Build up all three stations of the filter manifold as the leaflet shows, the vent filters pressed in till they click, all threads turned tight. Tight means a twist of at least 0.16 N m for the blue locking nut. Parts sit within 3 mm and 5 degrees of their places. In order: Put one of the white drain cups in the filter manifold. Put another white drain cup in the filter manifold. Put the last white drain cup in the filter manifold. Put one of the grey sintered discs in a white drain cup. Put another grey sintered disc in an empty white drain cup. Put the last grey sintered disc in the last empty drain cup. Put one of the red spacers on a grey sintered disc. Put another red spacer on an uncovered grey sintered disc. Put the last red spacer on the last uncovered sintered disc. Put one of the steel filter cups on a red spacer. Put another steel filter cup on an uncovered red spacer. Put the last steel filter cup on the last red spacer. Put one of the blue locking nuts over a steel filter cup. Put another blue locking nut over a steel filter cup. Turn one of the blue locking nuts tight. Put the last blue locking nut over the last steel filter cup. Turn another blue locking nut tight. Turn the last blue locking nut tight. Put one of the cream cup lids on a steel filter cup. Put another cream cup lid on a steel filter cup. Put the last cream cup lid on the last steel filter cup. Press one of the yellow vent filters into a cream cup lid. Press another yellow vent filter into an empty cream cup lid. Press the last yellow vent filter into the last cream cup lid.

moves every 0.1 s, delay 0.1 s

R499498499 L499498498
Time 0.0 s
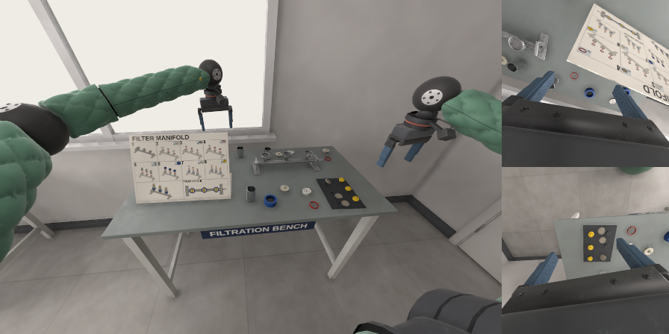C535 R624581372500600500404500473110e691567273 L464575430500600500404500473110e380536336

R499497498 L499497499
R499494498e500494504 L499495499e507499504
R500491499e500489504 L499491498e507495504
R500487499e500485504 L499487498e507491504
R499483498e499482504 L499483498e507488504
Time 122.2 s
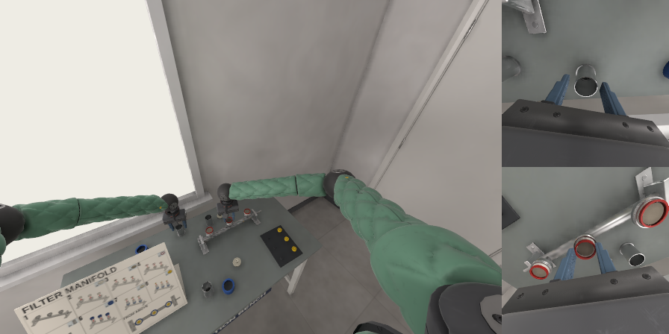C535 R471701401500600500404500473037e589606370 L400716397500600500404500473057e348585307

R501501499 L501503499501501500460
L501500499500501500460
L501498499500501501461
hold
L501498499500500500500
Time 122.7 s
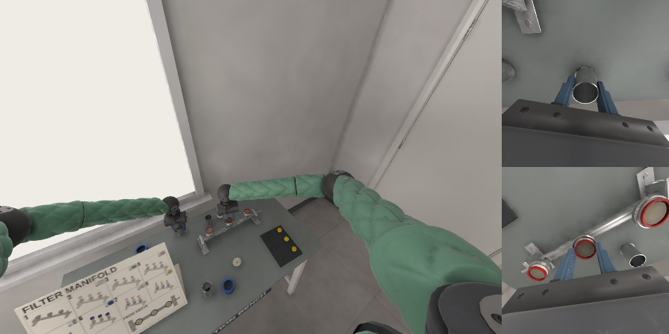C535 R471702402500600500404500473037e588607370 L399719397500600500403500474039e349588307

hold
hold
R502500499499500500513
hold
R501499499
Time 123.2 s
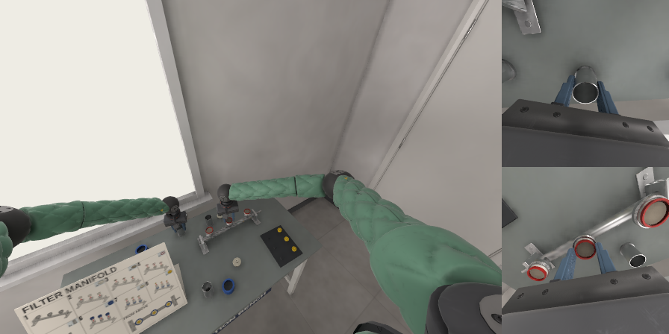C535 R471702401500600500404500473037e588607370 L399719397500600500403500474039e349588307

R501497499
R501491498
R501486496501500501507 L501497499
R498485485e497496502 L502492499
R495487470e495498502 L505484498
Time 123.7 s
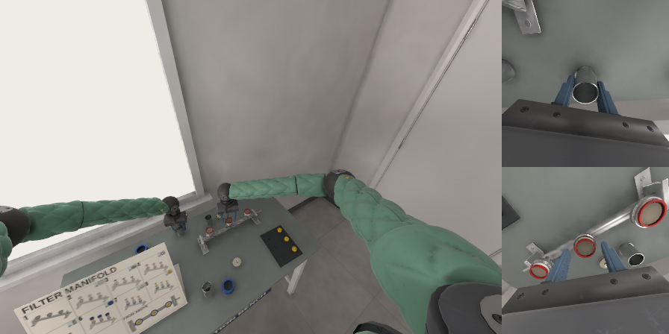C535 R471699401500600500404500473057e590606370 L400719397500600500403500474039e349587307

R492493457e493505500 L515474495
R490499449e491511498 L526468492
R490502447e489513497 L536467490
R489504445e487515496 L542467490
R490504446e486516496 L544469489
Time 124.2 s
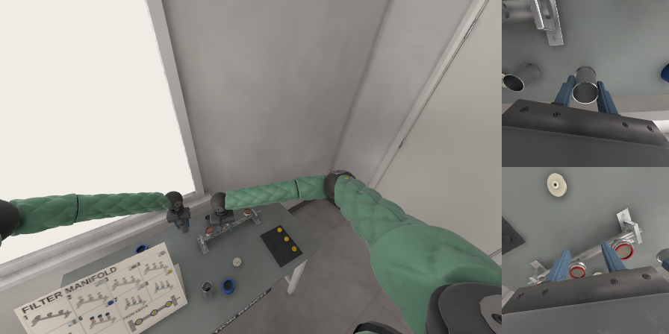C535 R467696379499600501404500474057e589607370 L410706394500600501403500474039e348580308

R491503448e485516496 L542470489
R490503446e484516496 L544469488
R490504447e482517495 L542470489500499500500
R490504446e481518494 L541474489
R489504446e479519493 L538478490
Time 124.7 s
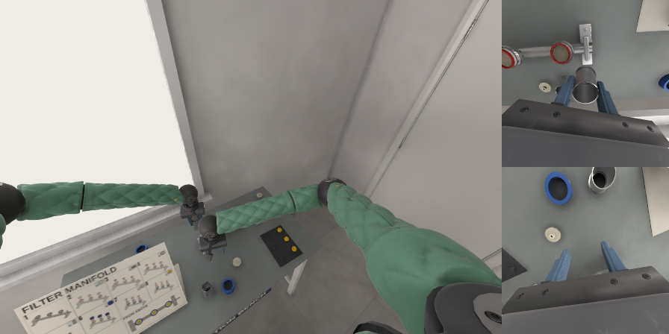C535 R460699347500600500404500473057e580617367 L435689388500600501404500473039e353570315

R490507450e479519492 L530488492
R491509456e481518492 L519498494
R494511469 L510502496
R497511481 L504503498
R500509491
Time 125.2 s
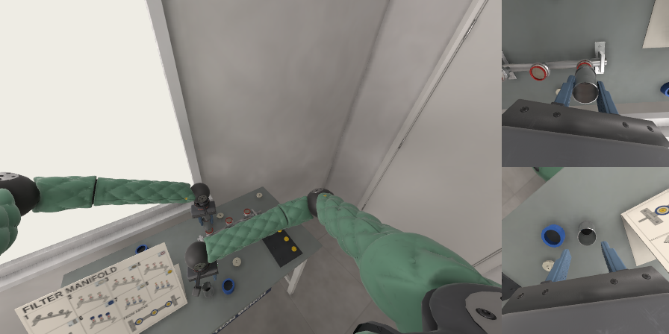C535 R455704326499600500404499473057e573625364 L446686385500600500404500473039e357570319

R500505496
hold
hold
hold
hold
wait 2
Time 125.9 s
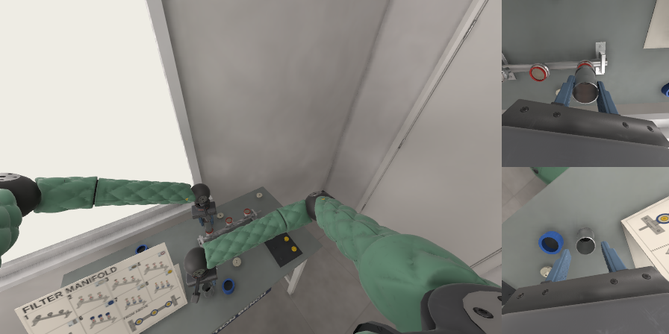C535 R455707323499600500404499473057e572628362 L446686385500600500404500473039e357571319

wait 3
R500499500 L501505500
L501512500
R501499499 L501514499
L500512500500500500500
L501509499
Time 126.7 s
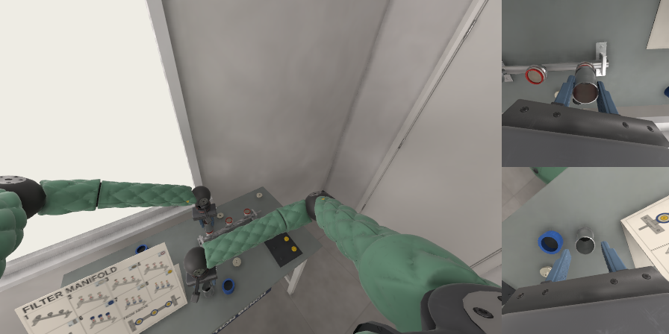C535 R455707323499600500404499473057e572628363 L446691385500600500404500473039e358574319

L502505499
L502504498
hold
hold
hold
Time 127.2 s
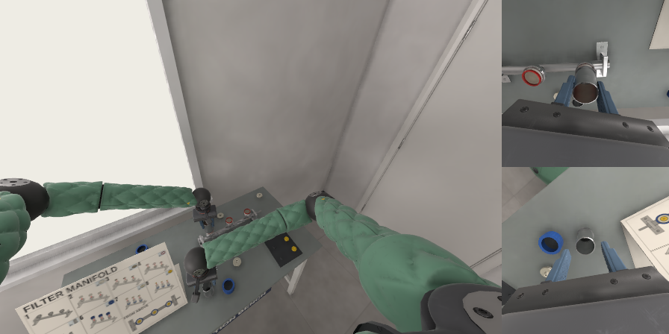C535 R455707324499600500404500473057e572628363 L446693386500600501404500473039e358575320

hold
L501500498
L501497498
L502497499
R501498499
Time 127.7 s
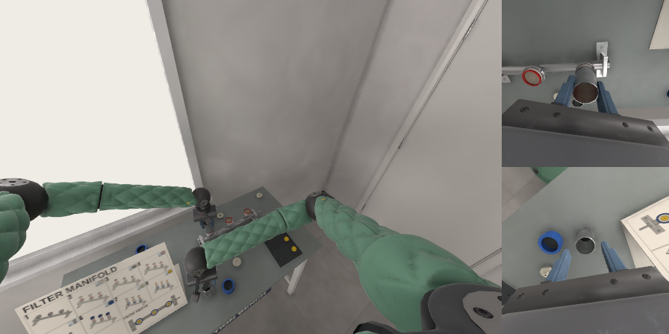C535 R455707324499600500404499473057e572628363 L446693386500600500404500473039e358575319

L502499498
L501501498
L501502499
L501502499
hold
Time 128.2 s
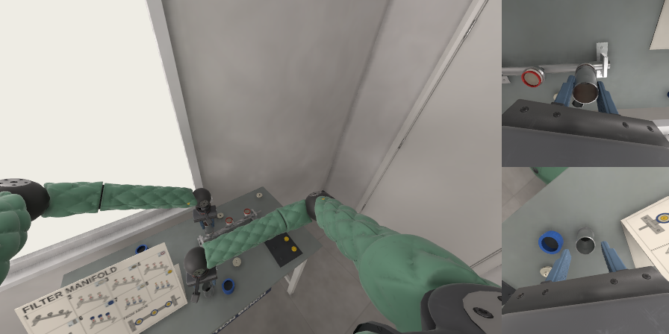C535 R455707323499600500404499473057e572628363 L446694386500600500404500473039e358576319

hold
L501501499
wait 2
L501501499500500500512
L501500499
hold
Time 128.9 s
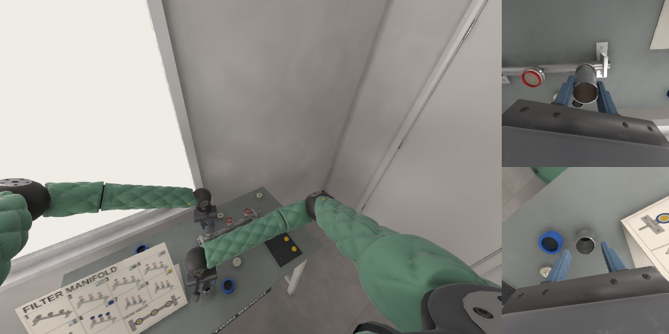C535 R455707324499600500404499473057e572628363 L446694386500600500404500473040e359576320

L501498499
L501490499
L501483499e501493502
L501475499e500488502
L501473500500499500506e499489501
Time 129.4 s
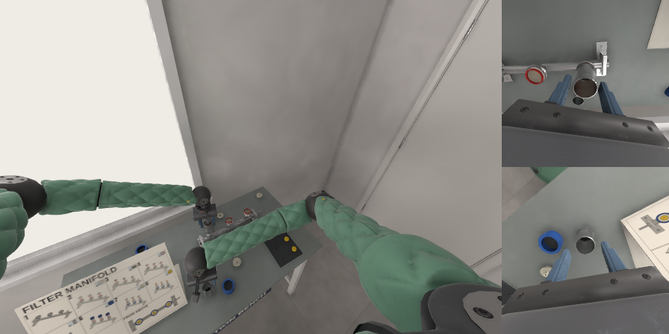C535 R455707323499600500404499473057e572628362 L446690385500600500404500473051e358573319

L498480509500497500500e501494502
L495494518500495500500
L491507531500493500500
L489517538500491500500
L489525539500490500500
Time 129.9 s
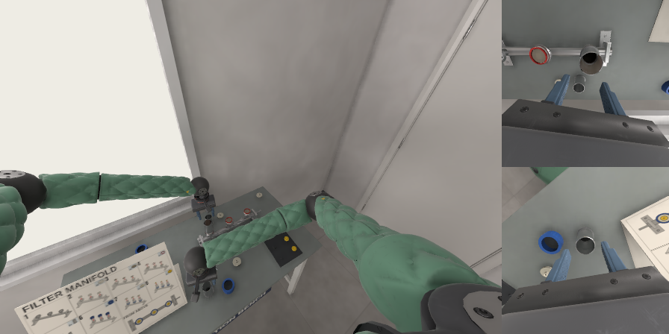C535 R455706324499600500404500473057e572628363 L442687399500600500407500463057e361572322

L489528537500490500500
L492531530501490501500
L494532521501491501500
L497526510501494500500
L499518504501496500500e516517506
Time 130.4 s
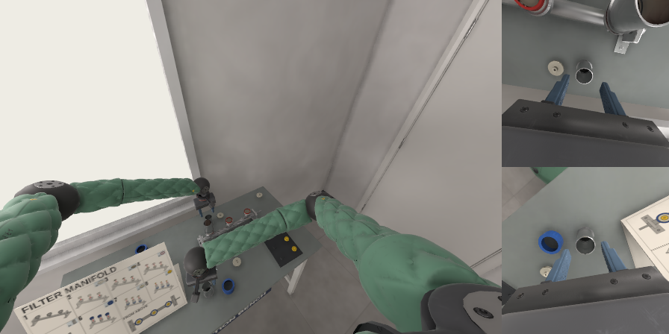C535 R455706323499600500404499473057e572627362 L438702413500600499414500449057e369583325

L500510501
L500504500500499500500
L501502498500499500500
hold
hold
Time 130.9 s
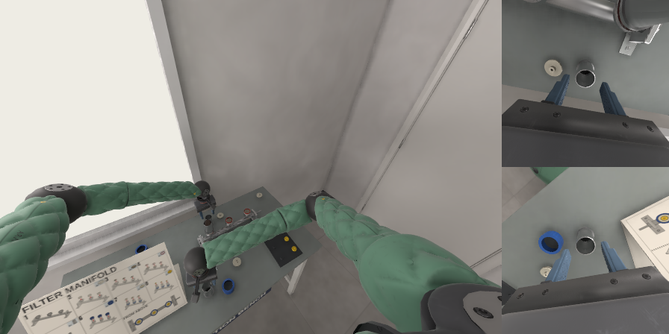C535 R455707323499600500404499473057e572628362 L438707413500600500416500446057e372586326

L500498499
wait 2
L501498499
hold
L501499499
L501506499
L501513499
L501520499
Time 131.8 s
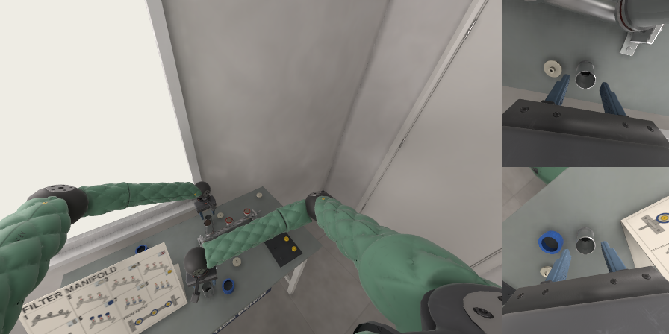C535 R455707323499600500404499473057e572628362 L438710413500600500416500446057e373589326

L501523500
L501519499
L500510499501500500460
L499502499501501500460
L500500498500501500460
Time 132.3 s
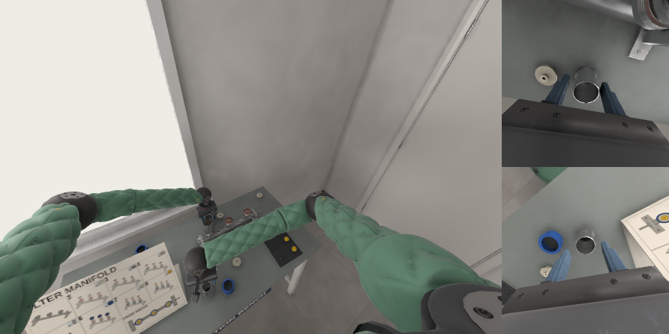C535 R455707323499600500404499473057e572628362 L438719413500600500416500446053e375594326

L501499499500501500460
L501498499500500501490
L500498499500500500490
L501499499500500500490
hold
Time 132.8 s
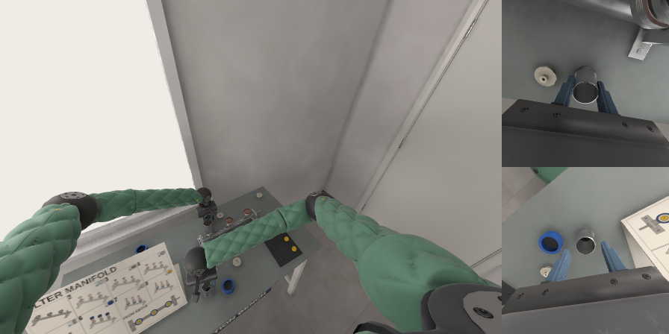C535 R455707323499600500404499473057e572628362 L438719414500600500415500447039e376594326

hold
L500499499
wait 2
L500491499500501500500
L502481498500502500500
L508467497500504500500
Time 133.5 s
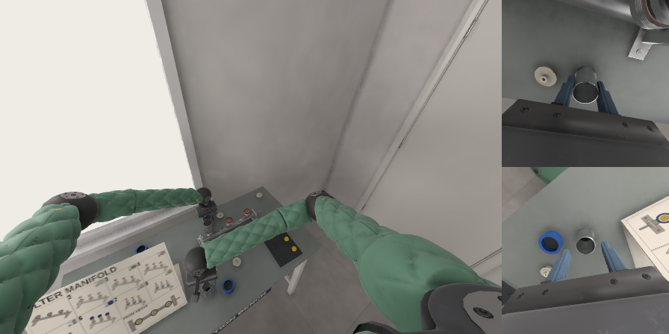C535 R455707323499600500404499473057e572628362 L438718413500600500415500447039e375594326

L516457493500506500500
L526455490500508500500
L534458487500509501500e508480510
L539463485500509501500e513483512
L543466484499509500500e515485512
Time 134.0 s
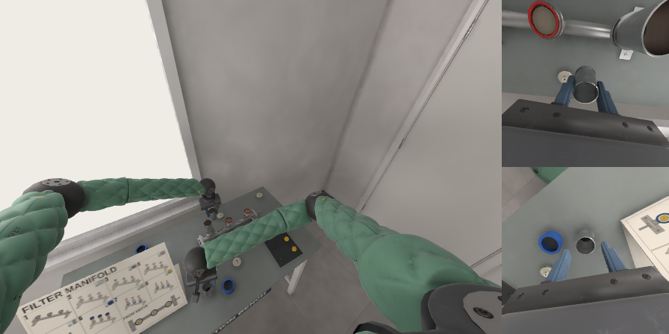C535 R455707323499600500404500473057e572628362 L448698410500600501409500458039e372581328

L542472485499508500500
L538477486500507500500
L531486488500505500500
L520496491500503500500
L510501495500502499500
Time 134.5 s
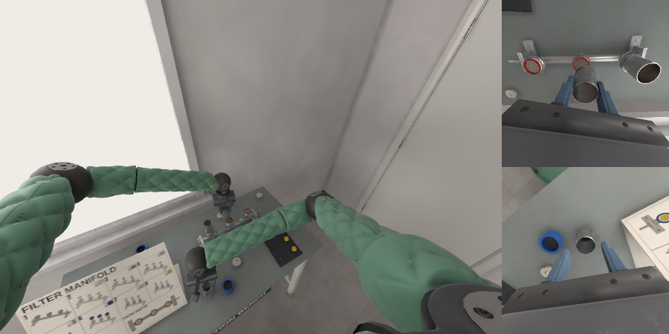C535 R455706323499600500404499473057e571628362 L469685402499600500404499471039e379573334

L504502497
L500501498500501500500
hold
hold
hold
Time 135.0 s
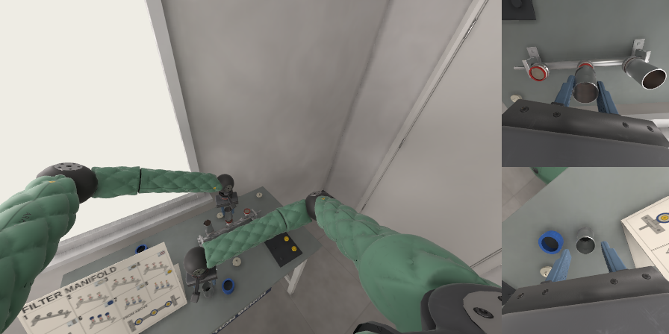C535 R455706323499600500404499473057e572628362 L471686401500600500404500473039e380574334

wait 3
R499499499 L499499499
hold
hold
L500498498
hold
R500500498 L500499499
R500506498500500499500 L501505499
R500514499 L501511499
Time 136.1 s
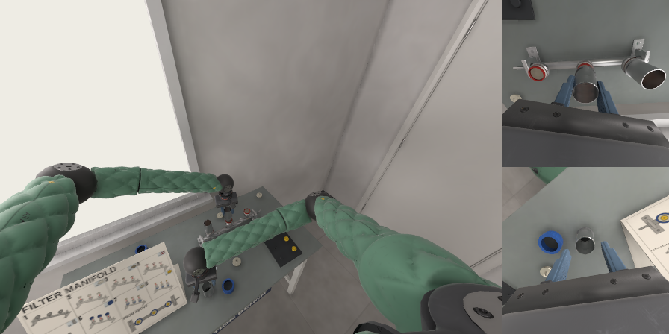C535 R454707323500600500404500473057e571628362 L471687401500600500404500473039e380575334

R500521499e498506496 L501513499
R501524499e498507495 L500512499
R501519499 L500509499
R501511499500500500460 L500505499
R500504499500500500460
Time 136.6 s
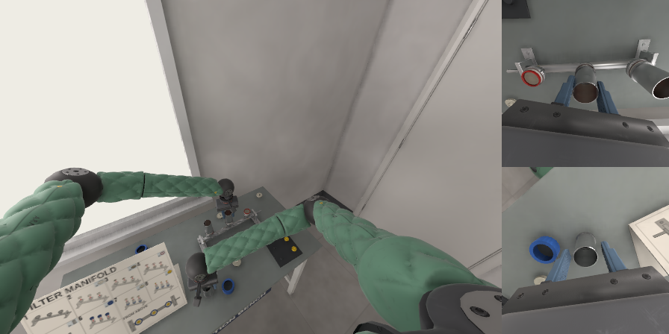C535 R455717323500600500404500473057e570632360 L471693401500600500404500473039e382579334

R500501499500501500460
R500499499500501500460
R500499499500500500490
R500499499500500500490
R500499499500500500490
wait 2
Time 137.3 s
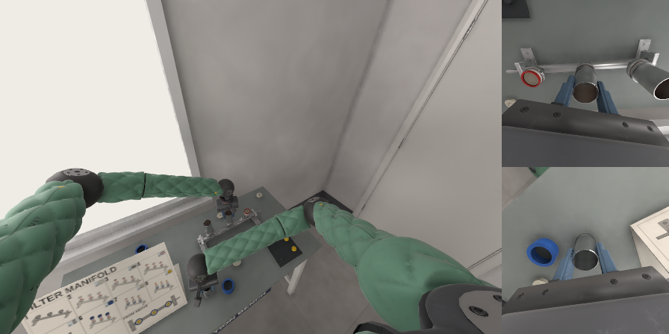C535 R454719323500600500403500474039e570633360 L471693402500600500404500473039e382579334

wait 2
L500501498500500500512
L500500498
hold
L500497499
L500489499
L500481499500499500522
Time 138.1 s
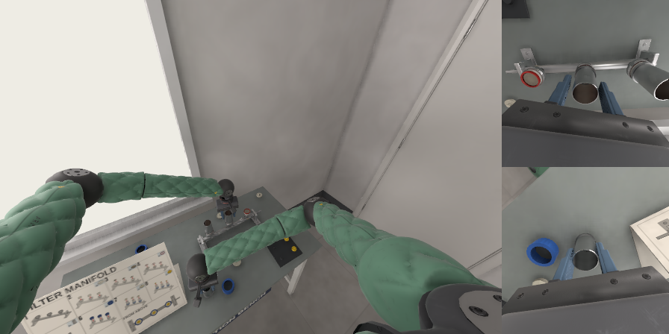C535 R454719323500600500403500474039e570633359 L471693401500600500404500473051e382579334

L499468498500497500500
L496457497500493500500
L486456491500488500500
R500498499 L474464485500484500500
R500492500 L463479480500482500500e468487481
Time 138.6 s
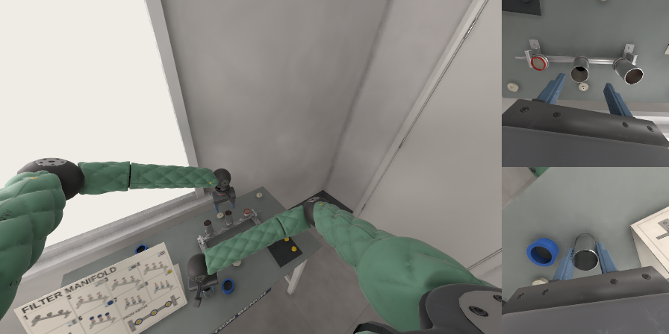C535 R454719323500600500403500474039e570633359 L467675399500600500408500460073e375569332

R502485504 L457492477500481500500
R508480517 L456502476500482500500
R514476531e519477512 L455508476500481500500
R519478540e523474512 L457511477499481500500
R521481545e525475511 L458512477499482500500
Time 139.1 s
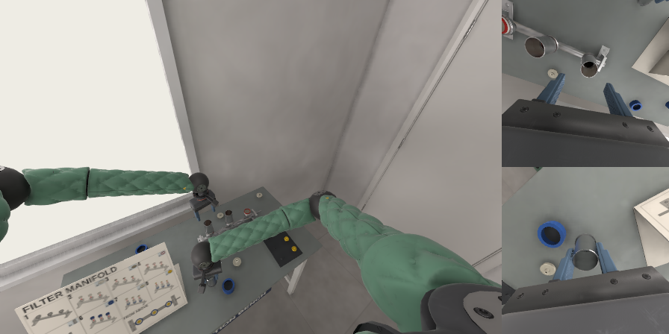C535 R459710333500600500403500474039e576627363 L444674387500600501428500430073e355565318

R522483546e525477509 L459512477500482500500
R523481548e524477507 L456513476500481500500
R521482545e523479505 L458512477500482500500
R522482547e520478505 L456512476500481501500
R522483546e518479505 L458511477500482501500
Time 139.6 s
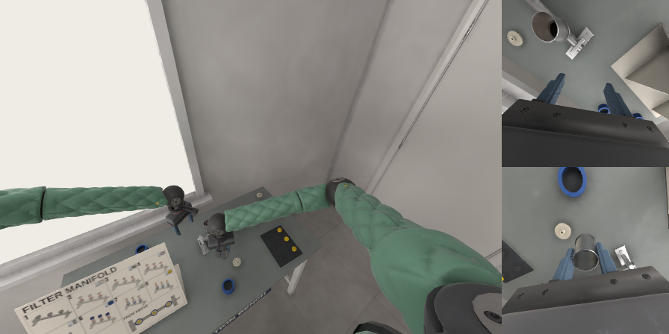C535 R470701359500600499403500474039e591613367 L420682375500600500457501410073e338567300

R522482547501499500500 L457512477500482500500
R521483545 L458512477500482500500
R523482548 L457512476500481500500e483507470
R522483546 L459512477500481500500e485504472
R522482546 L458512477500482500500e487505473
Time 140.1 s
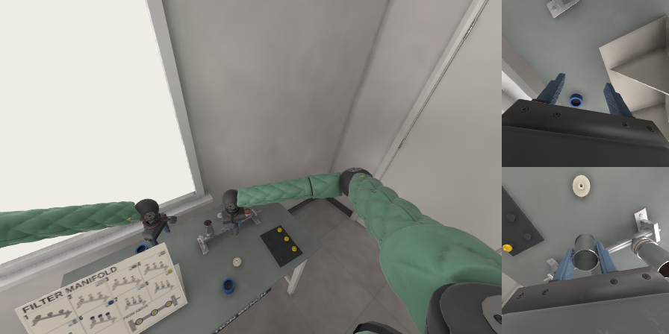C535 R482692385500600500404500473039e602603369 L396689363500600500491500400073e326570280

R523483547 L456512476500482500500
R521483545 L458511477500482501500
R521486544e501490503 L457512476499481501500
R520491540e497492504 L458512477500481500500
R515498530e494498503 L458512477500481500500
